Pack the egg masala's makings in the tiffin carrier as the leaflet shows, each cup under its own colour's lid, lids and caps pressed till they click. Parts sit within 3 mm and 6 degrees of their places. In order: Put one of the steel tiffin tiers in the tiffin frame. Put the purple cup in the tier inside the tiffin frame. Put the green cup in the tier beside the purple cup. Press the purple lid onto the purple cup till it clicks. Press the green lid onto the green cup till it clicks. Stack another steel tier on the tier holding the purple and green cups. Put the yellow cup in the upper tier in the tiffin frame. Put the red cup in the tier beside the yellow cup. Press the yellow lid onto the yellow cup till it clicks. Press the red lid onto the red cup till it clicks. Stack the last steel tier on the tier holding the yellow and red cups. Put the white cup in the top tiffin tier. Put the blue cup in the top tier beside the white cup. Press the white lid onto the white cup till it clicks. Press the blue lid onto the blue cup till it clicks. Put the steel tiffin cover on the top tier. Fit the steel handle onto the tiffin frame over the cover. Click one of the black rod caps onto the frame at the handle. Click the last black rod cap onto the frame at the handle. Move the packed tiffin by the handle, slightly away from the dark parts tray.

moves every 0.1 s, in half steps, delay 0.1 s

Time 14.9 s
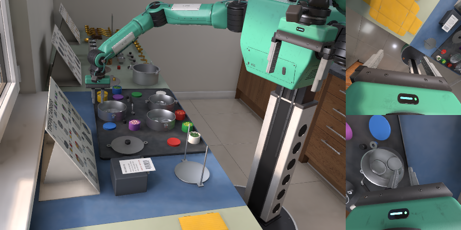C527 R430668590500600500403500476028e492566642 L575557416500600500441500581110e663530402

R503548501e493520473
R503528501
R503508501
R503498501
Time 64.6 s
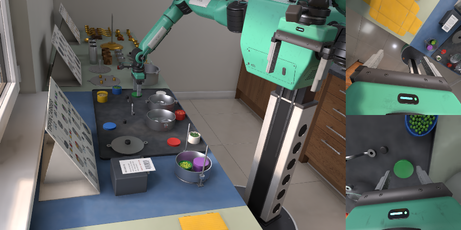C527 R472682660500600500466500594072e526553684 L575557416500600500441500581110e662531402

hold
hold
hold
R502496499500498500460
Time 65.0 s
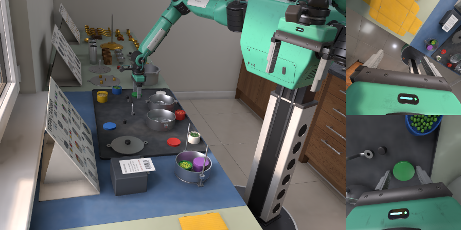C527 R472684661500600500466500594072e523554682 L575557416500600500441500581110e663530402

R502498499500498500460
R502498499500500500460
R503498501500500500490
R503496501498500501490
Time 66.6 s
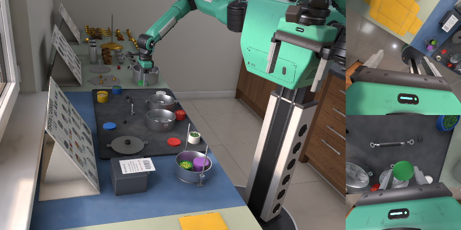C527 R482653631500600501465500594058e536549690 L575557416500600500441500581110e662530402

R539480397
R539480397
R538480395
R540482394
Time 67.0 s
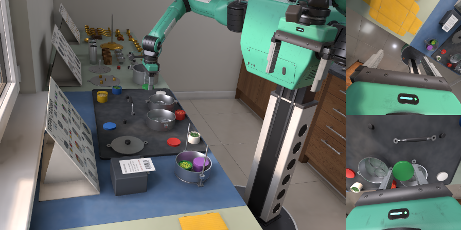C527 R490649609500600501465500594058e527551684 L575557416500600500441500581110e662530402

R539480397
R539480397
R538480395e427518431
R538480395e425512421
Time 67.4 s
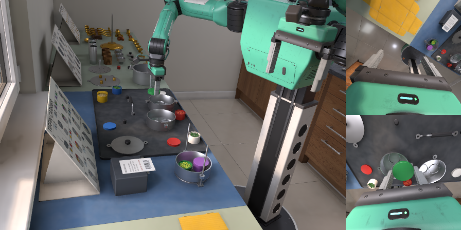C527 R498645587500600501465499594058e513556674 L575557416500600500441500581110e663530402

R538478395498500501500
R539480397
R541480396
R541480396499500498500
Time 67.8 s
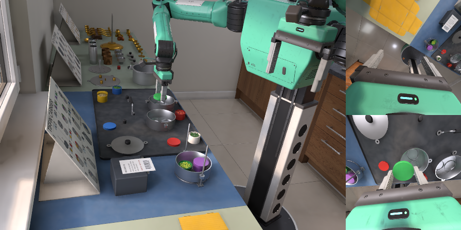C527 R505641565500600500465499594058e498559656 L575557415500600500441500581110e663530402

R541482396e447512385
R540484394e453508379
R539484397e463510381
R539486397e472512382
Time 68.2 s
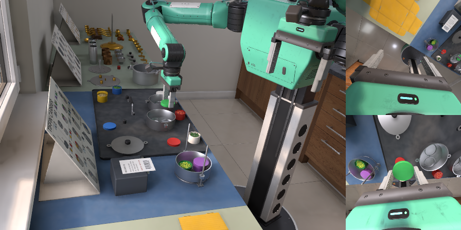C527 R513638542500600501465499594058e487562631 L575557415500600500441500581110e663530402

R540488399e480510380
R539490397e487508382
R541494396
R541498396
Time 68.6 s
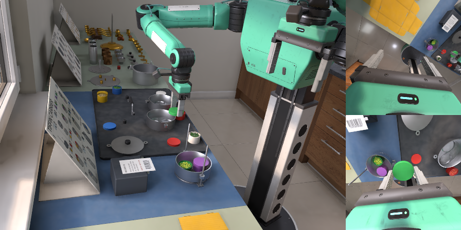C527 R521636520500600501465499594058e483564606 L575557415500600500441500581110e663530402

R540504399
R537510402497500499500
R533534414
R529562429e526536424
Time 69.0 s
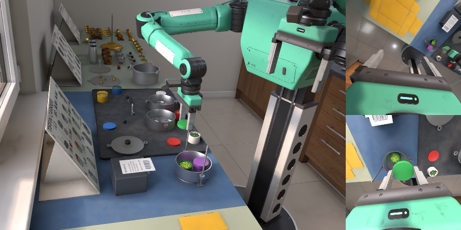C527 R529638498500600501465499594058e485567581 L575557415500600500441500581110e663530402

R518588460
R505600485
R501600502
R500586504
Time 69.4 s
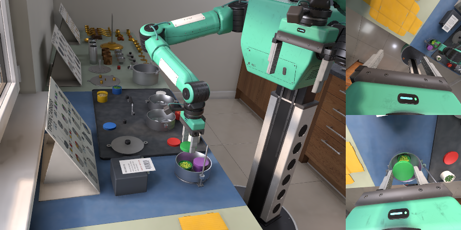C527 R532657490500600501465500594058e490577570 L575557415500600500441500581110e663530402

R500564504
R500540504500502500500
R499518503
R500506504
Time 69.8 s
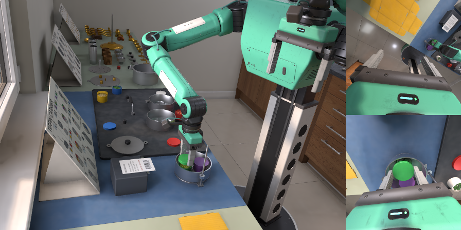C527 R532669490500600500466500594058e493585569 L575557415500600500441500581110e663530402

hold
hold
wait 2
R500498504
R498498505
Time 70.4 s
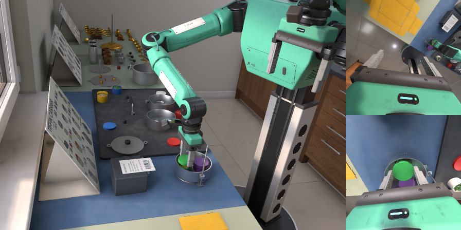C527 R532669490500600500466500594058e493585569 L575557415500600500441500581110e663530402

hold
hold
hold
R502512504
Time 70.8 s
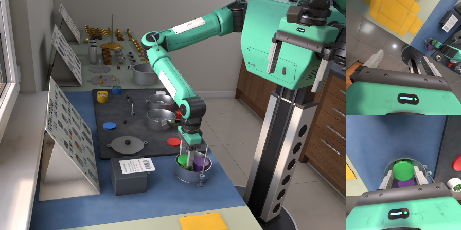C527 R532669491500600500466500594058e493585570 L575557415500600500441500581110e663530402

R503524503
R503528503
R501522502
R501520502
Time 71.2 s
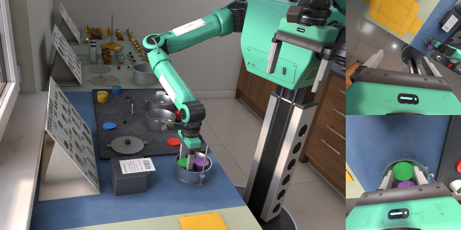C527 R532674491500600500466500594058e494588569 L575557415500600500441500581110e663530402

R501518502
R501516502
hold
R501508502e499498498
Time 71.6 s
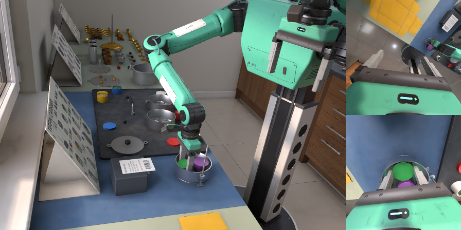C527 R532675491500600501466499594058e495589569 L575557416500600500441500581110e663530402

R502502504
R502500504
hold
hold
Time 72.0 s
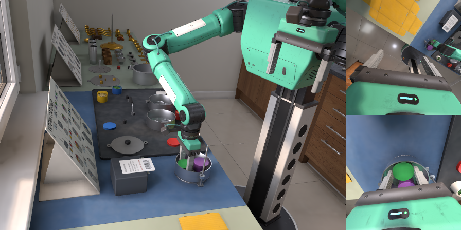C527 R532675491500600501466499594058e494588569 L575557415500600500441500581110e663530402

hold
R501500502500498500510
hold
R501500502498500501500
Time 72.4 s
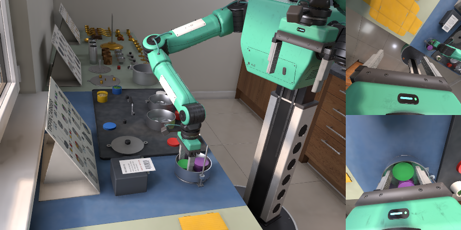C527 R532675491500600501465499594068e494588569 L575557415500600500441500581110e663530402

hold
R502494504
R501482502
R501464502
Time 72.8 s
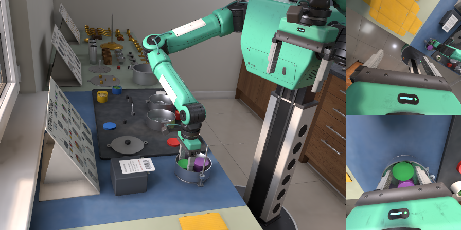C527 R532674491500600500465500594068e494588569 L575557415500600500441500581110e663530402

R501440502
R499418503
R499400503
R498394505
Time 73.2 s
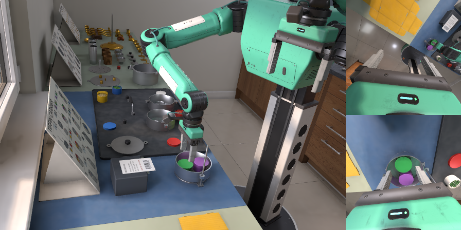C527 R532661491500600500465500594068e492582570 L575557415500600500441500581110e663530402

R493396518e480442515
R484406535502498499500e475440534
R475432554502486499500
R470462567500472500500
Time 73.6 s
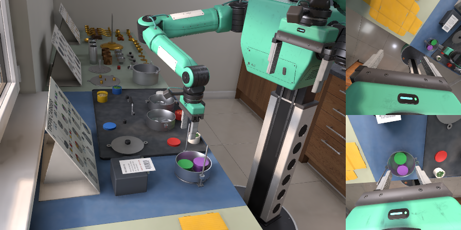C527 R529640495500600500464500593068e487570574 L575557415500600500441500581110e663530402

R465482576500464500500
R464492578500462500500
R464500580500464500500
R464502580500464500500
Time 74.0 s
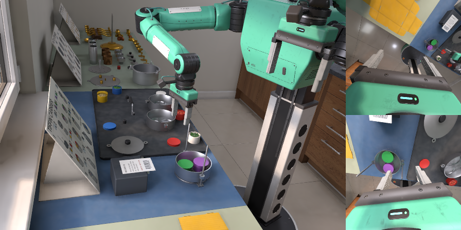C527 R522636511500600500441500581068e483565591 L575557415500600500441500581110e663530402

R465504578500462500500e498484583
R464506578500462500500e503482579
R463508576500464500500
R464510578500464500500
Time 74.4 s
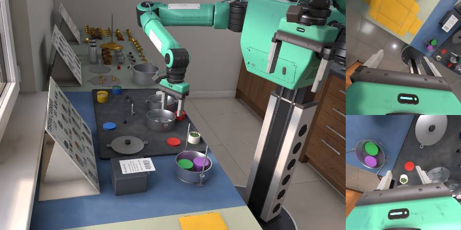C527 R515638527500600500421500562068e483562609 L575557415500600500441500581110e663530402

R465514578501462502500
R465516578501462502500
R465518578500462500500
R466520575500464500500e524492572
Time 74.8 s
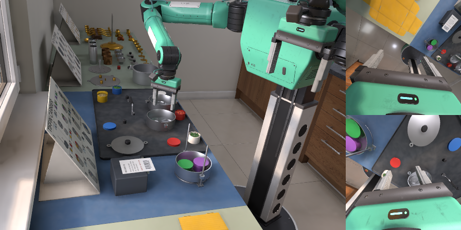C527 R507641543500600500407500538068e486560628 L575557415500600500441500581110e663530402

R466524575500464500500e525490565
R466524573501462502500
R466530573501462502500
R469534572500464500500
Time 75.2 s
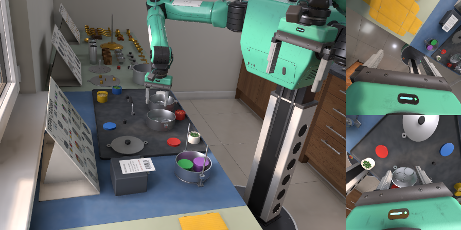C527 R500646559500600500401500511068e492559644 L575557415500600500441500581110e663530402

R470540569502464499500
R472546562501462502500
R477556553501462502500
R482560540500466500500
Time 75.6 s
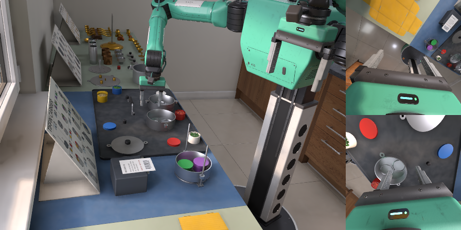C527 R493656572500600500401500484068e498559655 L575557416500600500441500581110e663530402

R491552525500478500500
R496536510500490500500e493506488
R501518502
hold
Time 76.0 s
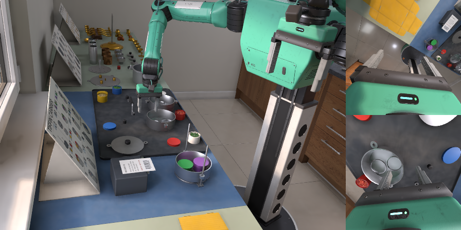C527 R491666577500600500405500470068e499561655 L575557416500600500441500581110e663530402

hold
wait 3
R502498499
hold
hold
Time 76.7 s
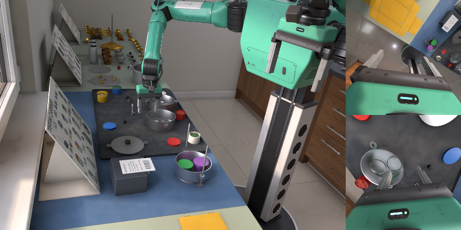C527 R491666577500600500405500470068e498561655 L575557416500600500441500581110e663530402

hold
R505520502500500500460
R506542504
R503552503
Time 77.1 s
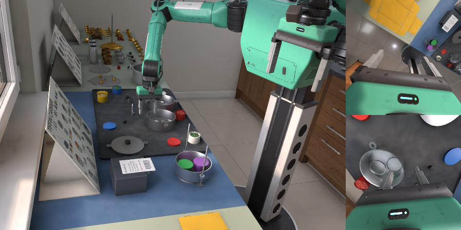C527 R492669577500600500405500470049e498562654 L575557416500600500441500581110e663530402

R503548501
R503530501
hold
hold
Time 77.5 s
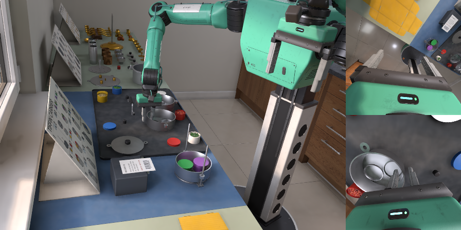C527 R492677577501600500405501470028e496566651 L575557415500600500441500581110e663530402

hold
R500498500500500500472
hold
hold
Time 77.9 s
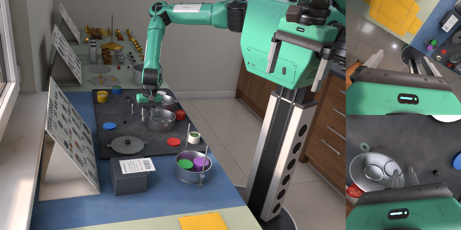C527 R492677577501600500405501470028e496566651 L575557416500600500441500581110e663530402

hold
hold
hold
hold
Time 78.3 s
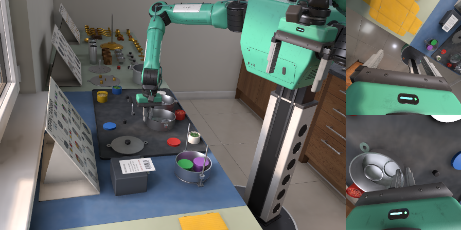C527 R492677577501600500405501470005e496566650 L575557416500600500441500581110e663530402

hold
R503496501
R503482501
R503460501
R502434499
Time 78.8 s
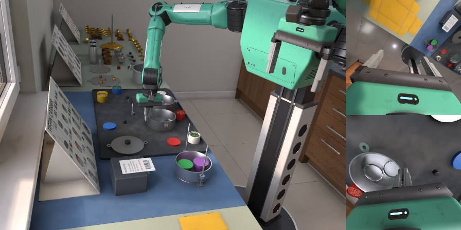C527 R492676577500600500405500470004e497566651 L575557416500600500441500581110e663530402

R503412492e508468518
R510400476500498500500e502466510
R517400458e492472492
R525412440
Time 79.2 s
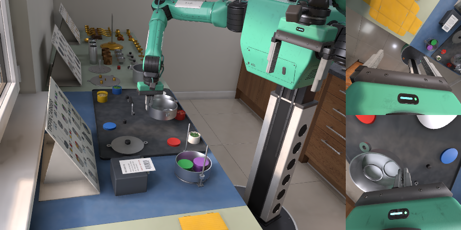C527 R493659575500600500405500469004e499559656 L575557416500600500441500581110e663530402

R529420425
R532432417500498500500
R534438412
R537444408
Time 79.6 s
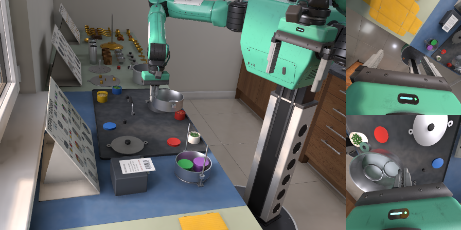C527 R498643560500600500405500469004e493556647 L575557415500600500441500581110e663530402

R537450406499498498500e462488401
R539458401e464482394
R539464401
R540472399
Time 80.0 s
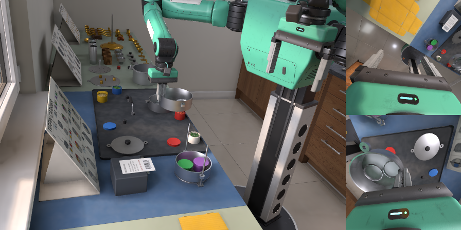C527 R505632540500600500405500468004e485554627 L575557416500600500441500581110e663530402

R540478399499498498500
R540488400
R542492398
R540498399e507504382
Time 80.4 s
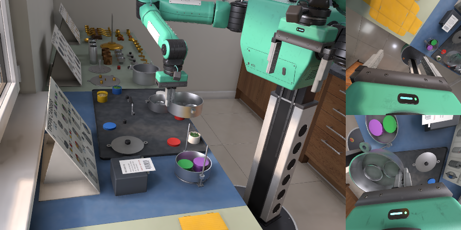C527 R513628518500600501406500467004e482554603 L575557415500600500441500581110e663530402

R540500399499498498500e513502386
R538504406e517508397
R535506418
R523512442
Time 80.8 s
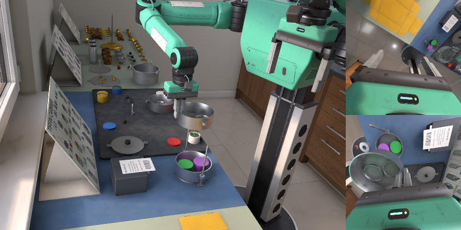C527 R521629496500600501406501466004e484554579 L575557415500600500441500581110e663530402

R514512466
R506510489
hold
hold
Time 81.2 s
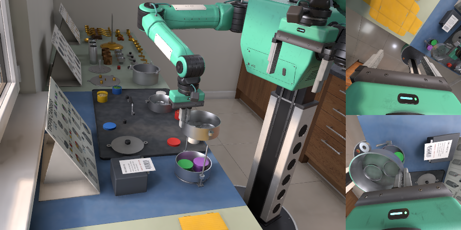C527 R524632487500600501406500466004e487557570 L575557415500600500441500581110e663531402

hold
hold
hold
R500496504
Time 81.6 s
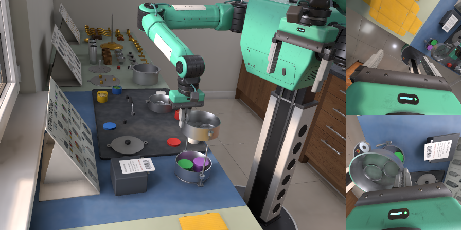C527 R524632487500600500406500466004e487557570 L575557415500600500441500581110e663531402

R498496505
hold
hold
R502498504
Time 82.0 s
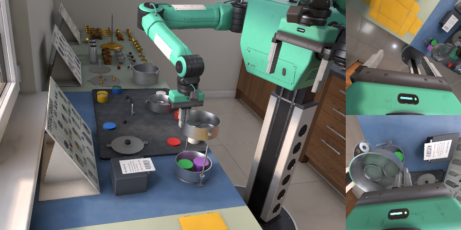C527 R524631488500600500406500466004e487557570 L575557415500600500441500581110e663531402

hold
R500510504
R496530506
R494544507
R498550505500502500500
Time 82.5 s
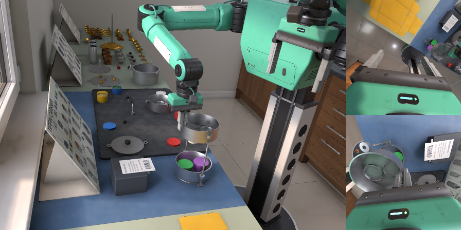C527 R523636488500600500406500466004e487558570 L575557415500600500441500581110e663531402

R499548503
R501544502
R501550502
R497570503
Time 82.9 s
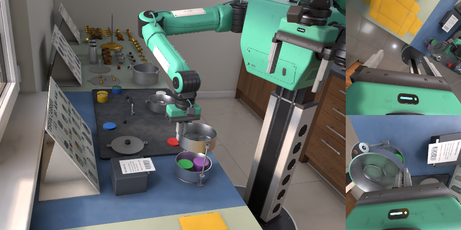C527 R523646488501600500406501466004e488565570 L575557415500600500441500581110e663531402

R497578503
R498574505
R498558505
R497538503
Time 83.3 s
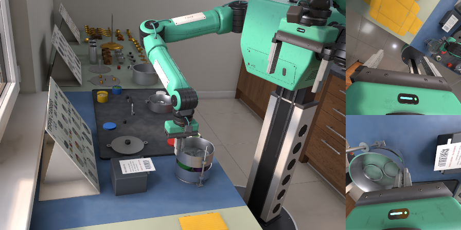C527 R523662488500600500406500467004e490573568 L575557415500600500441500581110e663531402

R498518505
hold
R498504505
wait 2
R497488503
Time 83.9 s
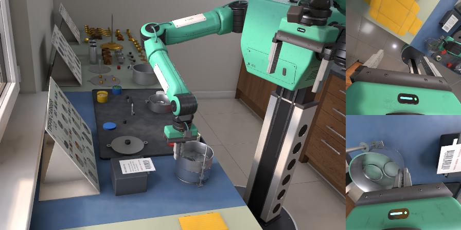C527 R523665488500600500406500466004e491576567 L575557415500600500441500581110e663531402

R497472503
R499454503
R500444504e493466503
R499444503
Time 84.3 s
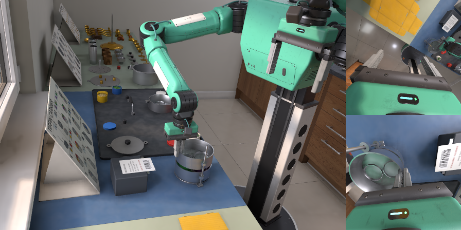C527 R523661488500600500406500467004e490574568 L575557415500600500441500581110e663531402

R499444503
R500446504
R499444503
R499446503
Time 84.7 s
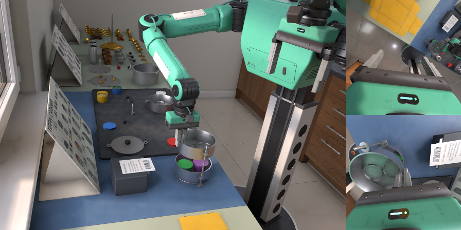C527 R523650488500600500406500467004e488567569 L575557415500600500441500581110e663530402

R499446503
R499444503
R500446504
R502452504
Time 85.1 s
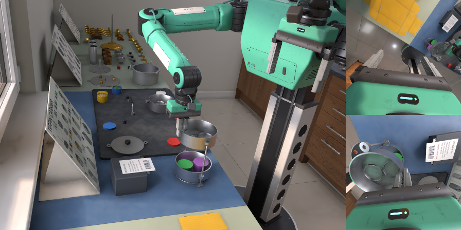C527 R523640488500600500406500467004e487562570 L575557415500600500441500581110e663530402

R503462503
R501476502
hold
hold
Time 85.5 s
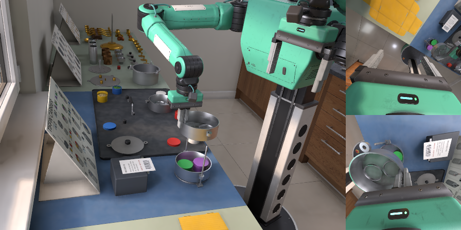C527 R523632488500600500406500467004e487558571 L575557415500600500441500581110e663530402

hold
R502520504
R502540504499502498500
R499550503
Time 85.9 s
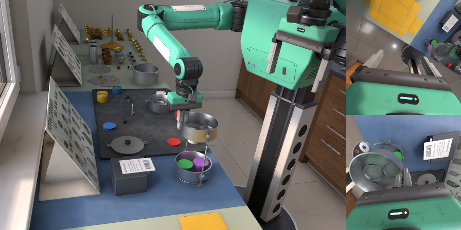C527 R523635488500600501406500467004e487559571 L575557415500600500441500581110e663530402

R499548503500502500500e505522491
R502544504
R502544504
R497560503
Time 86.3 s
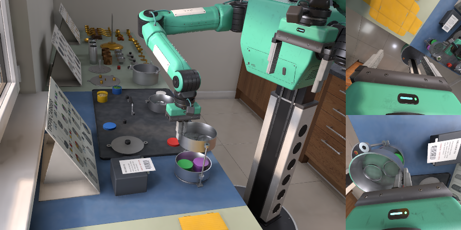C527 R523645488501600500405501468004e488564570 L575557415500600500441500581110e663530402

R497576503
R497576503
R497566503
R497546503
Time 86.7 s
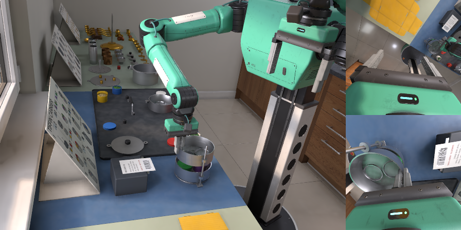C527 R523661488500600500405500468004e490572568 L575557415500600500441500581110e663530402

R498528505
hold
R497504503500502500500
hold
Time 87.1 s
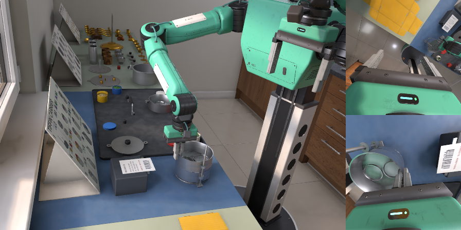C527 R523665488500600501405500468004e491576568 L575557415500600500441500581110e663530402

hold
R497490503
R497472503
R499454503
R499446503
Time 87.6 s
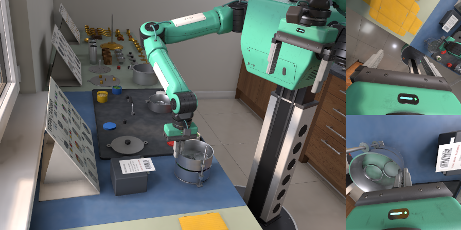C527 R523662488500600500405500468004e490575568 L575557415500600500441500581110e663530402

R500444504
R499444503
R499444503
R499444503e494464500
